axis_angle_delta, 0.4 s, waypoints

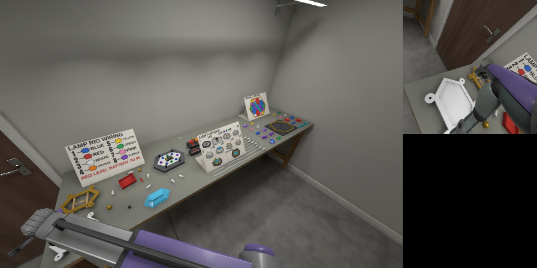R 418 732 998, 0 0 -100, 68 74 0, 93, tips 15 -27 114, 21 120 109, 4 122 112, -12 122 109, -29 116 86. Base. Camera 41 155 1703, 80 -17 -57, -21 -98 0

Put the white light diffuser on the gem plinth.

position: 2.4 0.1 -7.4; rotation: 0.00 0.02 -1.00 26.0; thumb: 0.0 0.0 0.0; index: 0.0 0.0 0.0; middle: 0.0 0.0 0.0; ring: 0.0 0.0 0.0; little: 0.0 0.0 0.0
base: 0.0 0.0 0.0
